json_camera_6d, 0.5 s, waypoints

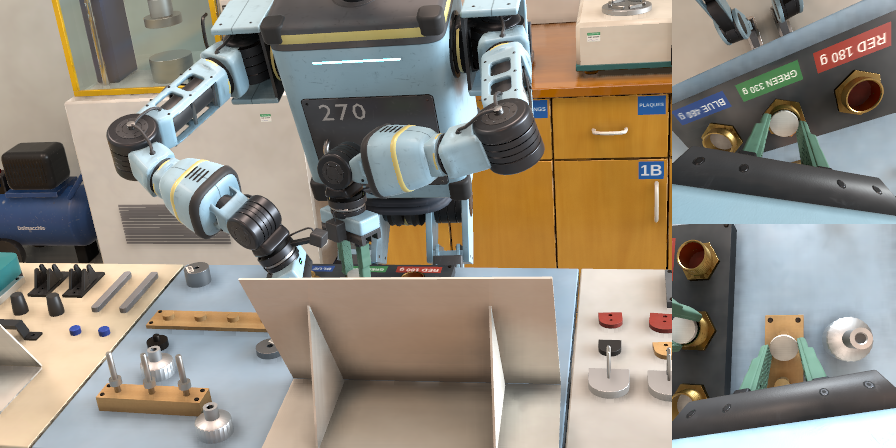R -21 157 1717, 56 77 31, -4 41 -91, 37. L 37 86 1817, 12 91 40, 65 23 -72, 37. Base. Camera 862, -12 -91 -41
{"right": {"position": [-0.021, 0.157, 1.717], "rotation": [0.828, -0.497, -0.261, -0.044, 0.406, -0.913], "gripper": 0.037}, "left": {"position": [0.037, 0.086, 1.817], "rotation": [0.749, -0.351, 0.562, 0.651, 0.234, -0.722], "gripper": 0.037}, "base": [0.000, 0.000, 0.000]}

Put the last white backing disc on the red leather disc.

{"right": {"position": [-0.021, 0.157, 1.717], "rotation": [0.827, -0.497, -0.261, -0.044, 0.406, -0.913], "gripper": 0.033}, "left": {"position": [0.038, 0.087, 1.817], "rotation": [0.749, -0.351, 0.562, 0.652, 0.233, -0.722], "gripper": 0.050}, "base": [0.000, 0.000, 0.000]}
